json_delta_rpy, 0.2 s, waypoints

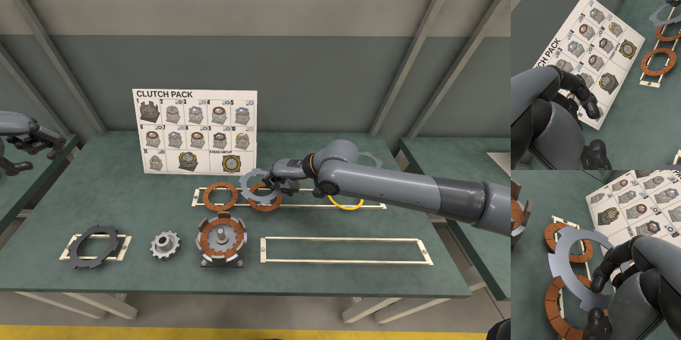R 528 -103 96, 3 15 -99, 57 81 14, 7, tips 16 29 108, 25 61 110, 6 45 63, -13 42 57. L 469 399 313, 0 0 -100, -76 65 0, 12, tips 17 -26 108, 26 -66 109, 6 -44 74, -13 -41 67. Base. Camera 129 -6 633, 67 -5 -74, -7 -100 0

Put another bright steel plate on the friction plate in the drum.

{"right": {"position": {"x": -38.8, "y": 35.4, "z": 4.8}, "rotation": {"roll": 1.4, "pitch": -0.7, "yaw": 5.5}, "grip": 0.00, "thumb": {"thumb_x": 4.6, "thumb_y": 21.0, "thumb_z": -10.9}, "index": {"index_x": -1.0, "index_y": -21.0, "index_z": -15.1}, "middle": {"middle_x": 0.0, "middle_y": -0.5, "middle_z": 0.7}, "ring": {"ring_x": 0.1, "ring_y": 0.0, "ring_z": -0.1}}, "left": {"position": {"x": -0.1, "y": 0.0, "z": 0.1}, "thumb": {"thumb_x": -0.1, "thumb_y": 0.0, "thumb_z": 0.0}, "index": {"index_x": -0.1, "index_y": -0.3, "index_z": 0.6}, "middle": {"middle_x": 0.0, "middle_y": 0.3, "middle_z": -0.4}, "ring": {"ring_x": -0.2, "ring_y": -0.1, "ring_z": -0.7}}}
